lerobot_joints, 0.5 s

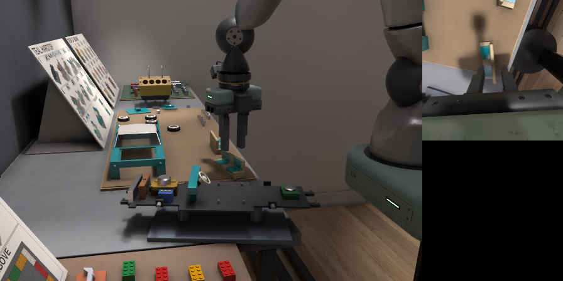R joints 8 14 -4 131 2 35 57, 398 -79 70, 0 0 -100, -95 -32 0, 30. Torso joints 458. Base. Camera 581 687 323, -17 -94 -30, -98 17 0
{"j1.pos": 8.5, "j2.pos": 14.1, "j3.pos": -4.4, "j4.pos": 131.0, "j5.pos": 2.2, "j6.pos": 34.8, "j7.pos": 56.6, "grip.pos": 27, "t1.pos": 457.6, "forward.pos": 0.0, "left.pos": 0.0, "turn_left.pos": 0.0}

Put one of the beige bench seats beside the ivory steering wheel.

{"j1.pos": 8.4, "j2.pos": 15.8, "j3.pos": -4.6, "j4.pos": 131.5, "j5.pos": 2.4, "j6.pos": 32.6, "j7.pos": 57.1, "grip.pos": 17, "t1.pos": 457.6, "forward.pos": 0.0, "left.pos": 0.0, "turn_left.pos": 0.0}
